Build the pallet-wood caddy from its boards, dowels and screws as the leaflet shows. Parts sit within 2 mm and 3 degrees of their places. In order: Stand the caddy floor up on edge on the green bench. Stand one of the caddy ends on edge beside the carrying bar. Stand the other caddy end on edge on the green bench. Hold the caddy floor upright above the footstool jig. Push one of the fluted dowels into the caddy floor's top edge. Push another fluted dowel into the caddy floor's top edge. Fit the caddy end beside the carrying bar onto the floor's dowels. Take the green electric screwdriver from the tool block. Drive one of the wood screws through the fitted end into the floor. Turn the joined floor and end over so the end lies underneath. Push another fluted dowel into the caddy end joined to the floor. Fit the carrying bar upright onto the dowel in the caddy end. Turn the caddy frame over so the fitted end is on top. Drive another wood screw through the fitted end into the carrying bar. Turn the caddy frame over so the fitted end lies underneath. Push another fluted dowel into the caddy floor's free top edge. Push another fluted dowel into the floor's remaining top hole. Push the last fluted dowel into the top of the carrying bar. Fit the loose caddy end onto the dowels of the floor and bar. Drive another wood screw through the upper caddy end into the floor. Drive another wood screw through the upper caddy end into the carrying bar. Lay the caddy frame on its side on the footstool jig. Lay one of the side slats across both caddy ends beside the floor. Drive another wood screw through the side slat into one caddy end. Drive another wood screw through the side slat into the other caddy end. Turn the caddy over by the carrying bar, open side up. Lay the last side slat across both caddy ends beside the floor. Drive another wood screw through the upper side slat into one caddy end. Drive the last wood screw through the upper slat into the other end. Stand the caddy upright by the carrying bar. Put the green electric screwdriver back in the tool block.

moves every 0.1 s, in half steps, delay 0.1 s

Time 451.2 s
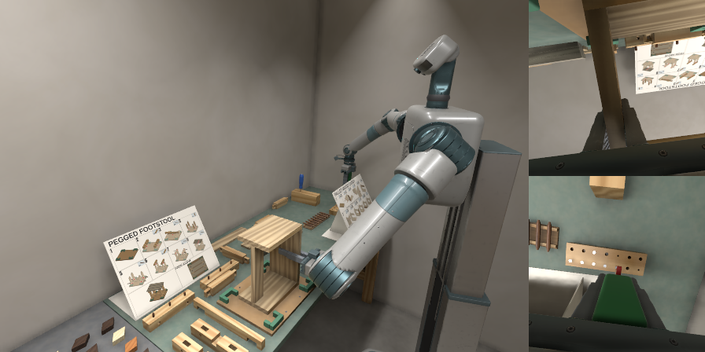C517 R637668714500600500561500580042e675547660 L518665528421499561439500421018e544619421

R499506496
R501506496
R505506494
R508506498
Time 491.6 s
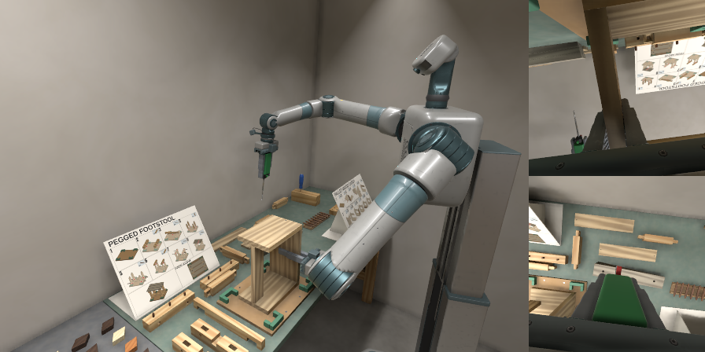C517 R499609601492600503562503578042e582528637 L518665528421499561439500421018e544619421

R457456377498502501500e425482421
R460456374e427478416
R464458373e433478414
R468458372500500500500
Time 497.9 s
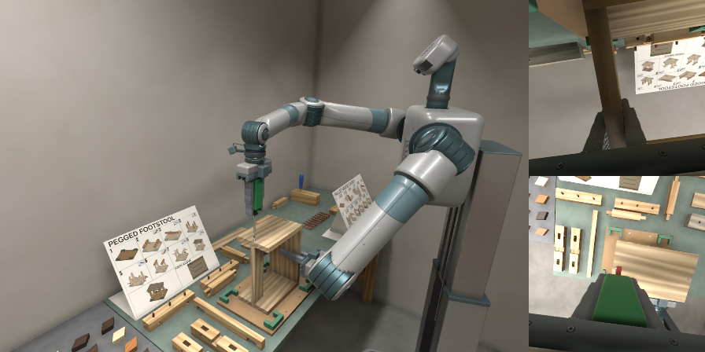C517 R491604485499600500560501580042e544526552 L518665527421500561439500421018e544619421

hold
hold
R503520503
R503522503
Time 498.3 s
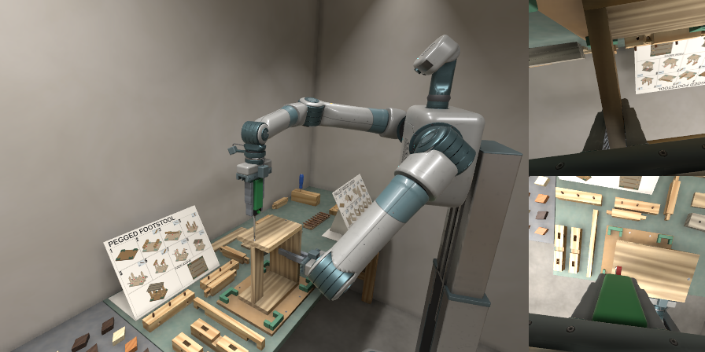C517 R491604485499600500560500580042e544527552 L518665527421500561439500421018e544619421

hold
hold
hold
hold
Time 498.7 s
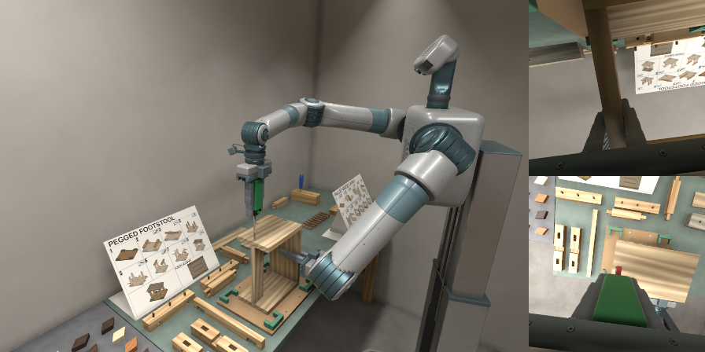C517 R491604485499600500560500580042e544527552 L518665527421500561439500421018e544619421

hold
R503520503
hold
R503520503
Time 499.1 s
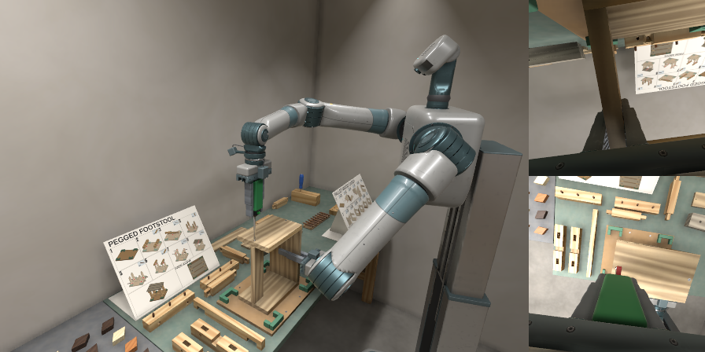C517 R491605485499600500560500580042e544527552 L518665527421500561439500421018e544619421

hold
hold
R503520503
hold
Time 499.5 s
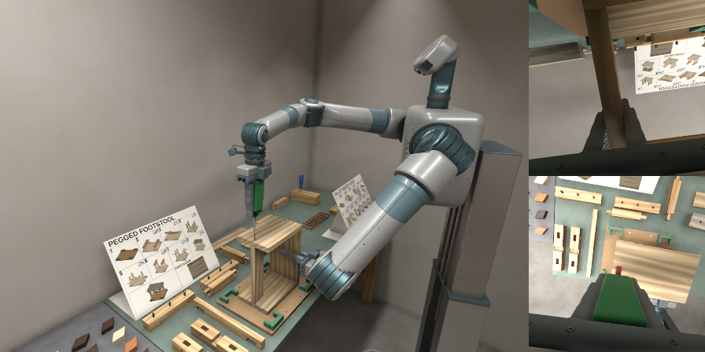C517 R491605485499600500559500580042e544527552 L518665527421500561439500421018e544619421

R503520503
hold
R503520503
hold
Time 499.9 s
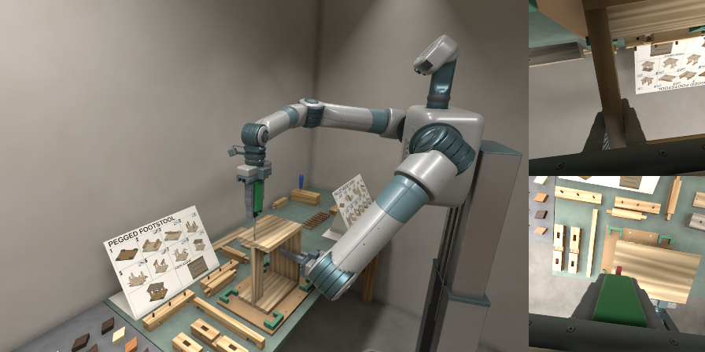C517 R491606485499600500559501580042e544527552 L518665527421500561439500421018e544619421

hold
R503520503
hold
R503520503
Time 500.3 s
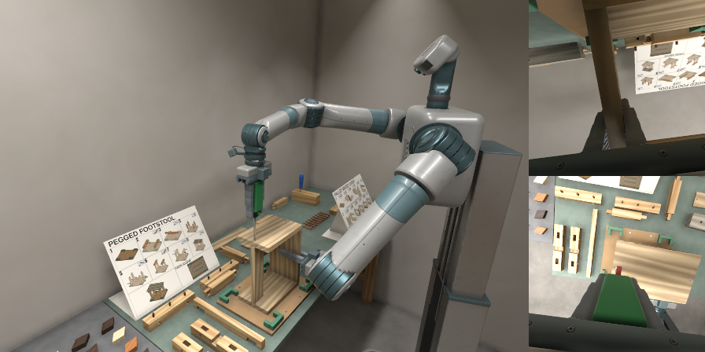C517 R491606485499600500559501581042e544528552 L518665527421500561439500421018e544619421

hold
R503520503
hold
R503520503
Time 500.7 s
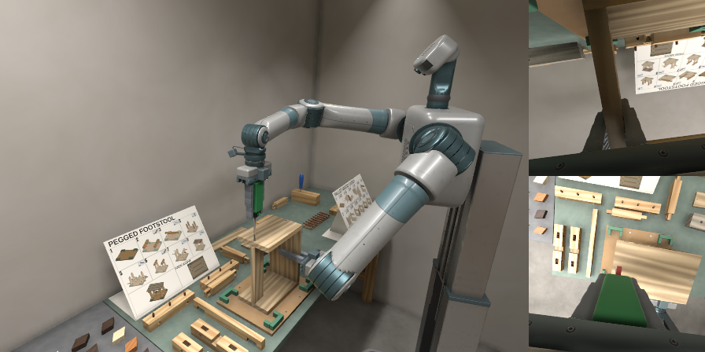C517 R491606485499600500559501581042e544528552 L518665527421500561439500421018e544619421

hold
R503520503
hold
R503520503
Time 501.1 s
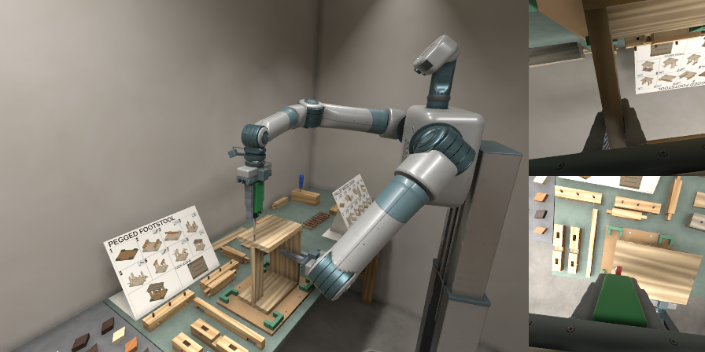C517 R491606485499600500559501581042e544528552 L518665527421500561439500421018e544619421

hold
R503520503
hold
R503520503
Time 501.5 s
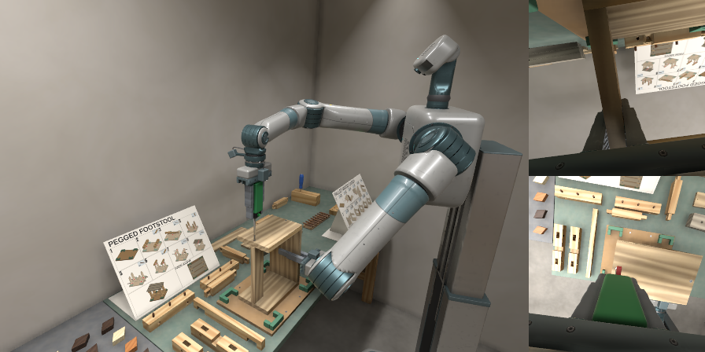C517 R491607485499600500559501581042e544528552 L518665527421500561439500421018e544619421

hold
hold
hold
hold
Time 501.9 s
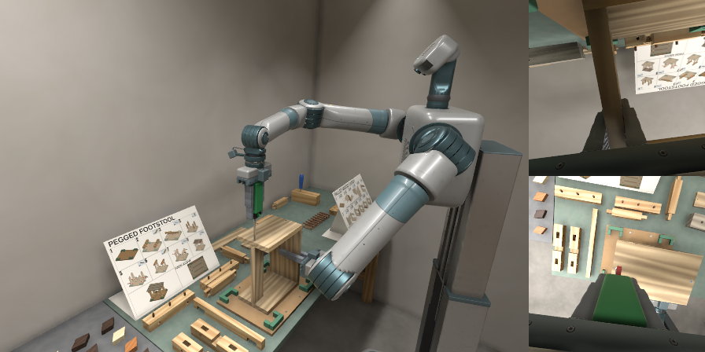C517 R491607485499600500559501581042e544528552 L518665527421500561439500421018e544619421

R503520503
hold
R503520503
hold
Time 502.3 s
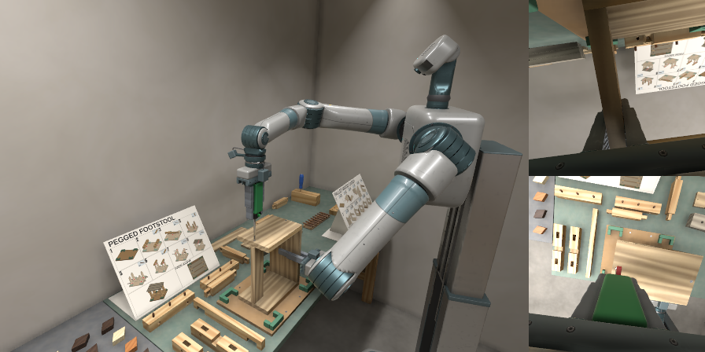C517 R491607485499600500559501581042e544529552 L518665527421500561439500421018e544619421

hold
hold
R503522501
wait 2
R503520503
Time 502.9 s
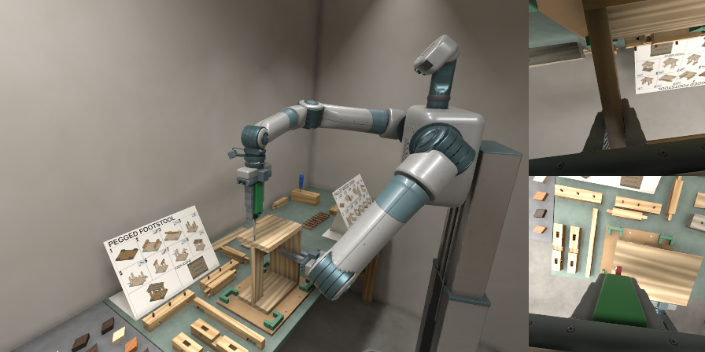C517 R491607485499600500558500581042e544529551 L518665527421500561439500421018e544619421

hold
hold
R503516503
R503510503500506500500
R501498504
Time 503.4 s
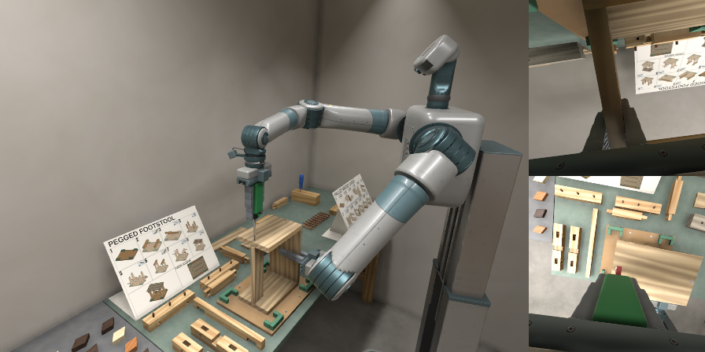C517 R491607485499600500559500581042e544529552 L518665527421500561439500421018e544619421

R501484504500506500500
R502462506
R504438507501504502500
R507416517
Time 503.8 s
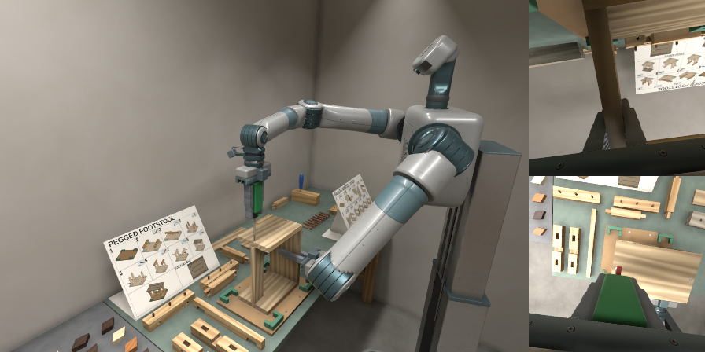C517 R491604486500600500561500579042e544526553 L518665527421500561439500421018e544619421

R511404528e508446518
R511394543e510442531
R512392553e514438538
R514392557e515442539
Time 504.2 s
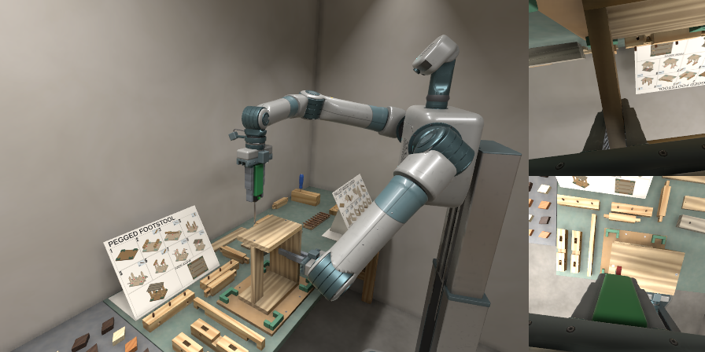C517 R492588491499600500562500579042e546515558 L518665527421500561439500421018e544619421

R513398555e515446533
R512416544e512460526 L503492501
R508440531e511470515 L503482501
R508466518e504488505 L503464501
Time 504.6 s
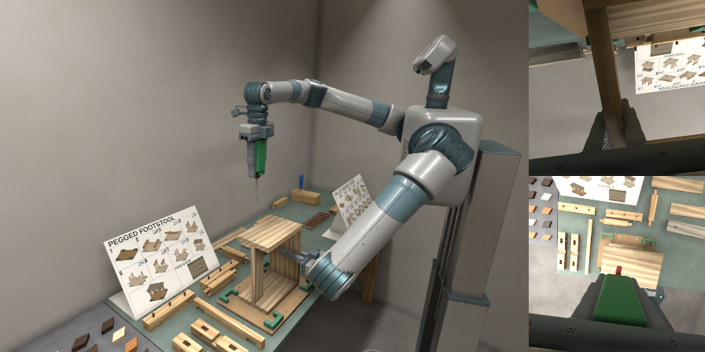C517 R493573499499600500562501579042e549508564 L518665527421500561439500421018e544619421

Re502494499 L503444501
L503424501
L503414501
R505496503 L503426501
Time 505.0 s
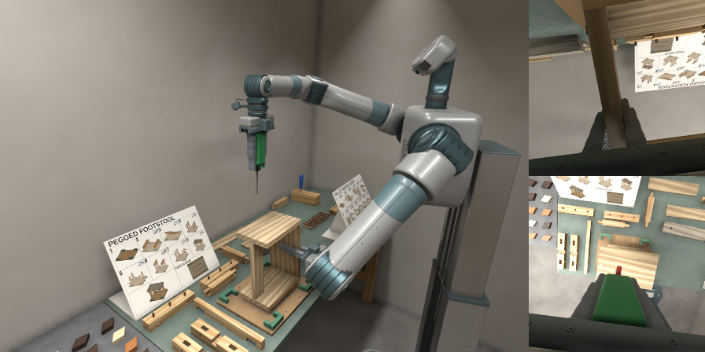C517 R493569501499600500562500579042e550506565 L518658527421501561439503421018e542616418

L503444501e482478495
L503468503
hold
hold
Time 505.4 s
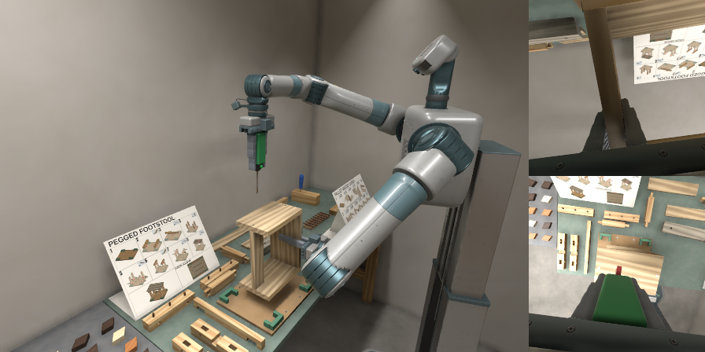C517 R493569501499600500562500579042e550506565 L518648527421501561439502421018e539612416

hold
L504494501
hold
R506496500
L504494501
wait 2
R509482501 L500490500496496501500
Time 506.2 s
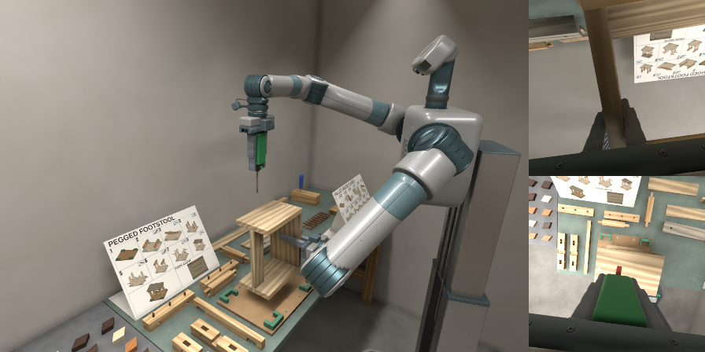C517 R493569500499600500562500579042e550506565 L518647527421501561439502421018e539612416

R513466502 L496486499496494495500
R520438504 L486478496498488486500
R525416505 L479472492499484477500
R527400506 L474466489500480475500
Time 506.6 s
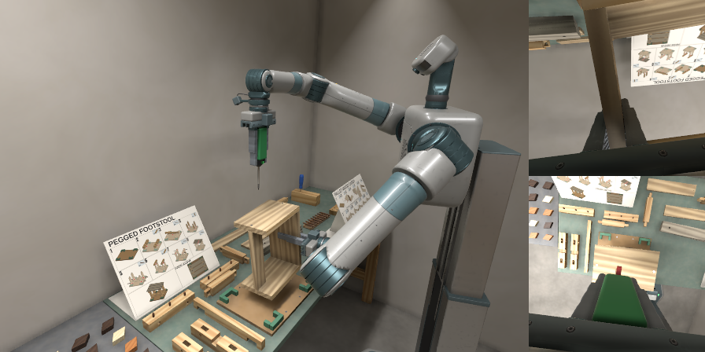C517 R495561501499600500562500579042e551501566 L515645526418509556445509417018e538611416

R529398506 L474466489500478473500
R525414505 L473468488499478471500e483484512
R520438502 L475472487499478469500e480482515
R511466503 L475474487499478469500e480482517
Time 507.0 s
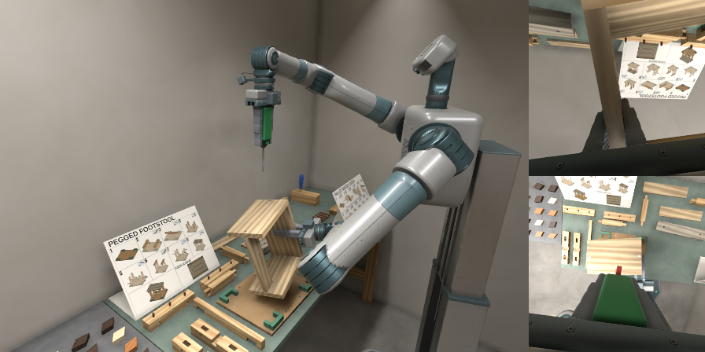C517 R499547501499600500562501579042e554495565 L511641524415524546458520412018e537610416

R507484502 L475478487499476471500e481484519
L475482487499476471500
L477486486499476469500
L477490486497476470500
